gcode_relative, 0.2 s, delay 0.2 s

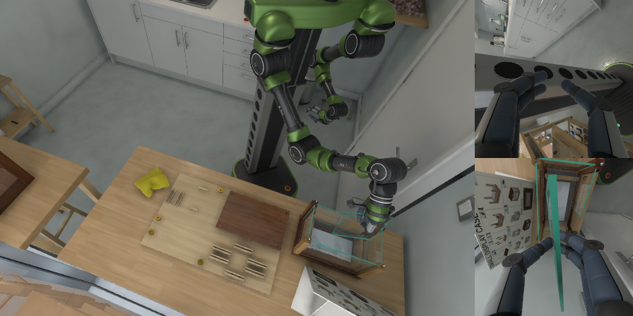R 715 -108 1235, 7 13 -99, -87 49 1, 0, tips 0 -8 144, 12 7 146, -12 7 146. L -9 189 949, -84 -20 -51, 43 33 -84, 22, tips 0 20 145, 12 -18 146, -12 -19 147. Base. Camera 815 -660 2038, -50 24 -83, 34 94 6

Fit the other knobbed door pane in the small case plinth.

T1 G91 G1 X-26.3 Y46.9 Z-15.9 A0.4 B4.2 C-1.4 S0.2
